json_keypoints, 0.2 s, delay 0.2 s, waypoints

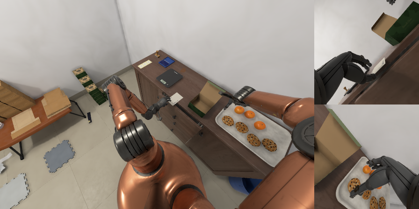R 594 8 987, 0 0 -100, 100 0 0, 81, tips 13 -10 103, 18 89 104, 3 90 105, -11 90 102. L 416 339 819, 77 -2 -64, -64 0 -77, 22, tips 13 -21 105, 20 -54 106, 5 -55 105, -8 -34 55. Camera 27 51 1545, 35 39 -85, 74 -67 0
{"right": {"points": [594.1, 8.1, 1106.6, 543.7, 8.2, 986.7, 644.3, 8.3, 986.6], "thumb": [12.5, -10.3, 103.3], "index": [17.8, 89.0, 104.3], "middle": [3.3, 89.6, 105.3], "ring": [-10.6, 89.9, 102.2]}, "left": {"points": [323.3, 341.2, 895.6, 402.4, 338.8, 803.1, 429.0, 338.7, 835.2], "thumb": [12.6, -20.6, 104.6], "index": [20.1, -54.5, 105.6], "middle": [5.4, -55.3, 105.5], "ring": [-8.1, -33.8, 55.5]}}

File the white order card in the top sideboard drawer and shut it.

{"right": {"points": [593.9, 7.9, 1106.8, 543.5, 8.0, 986.8, 644.1, 8.1, 986.8]}, "left": {"points": [304.3, 342.2, 866.0, 406.8, 339.3, 802.6, 417.1, 339.4, 823.5], "thumb": [13.2, -30.2, 102.2], "index": [19.2, -50.5, 104.2], "middle": [5.4, -49.7, 103.2], "ring": [-8.1, -33.8, 55.4]}}
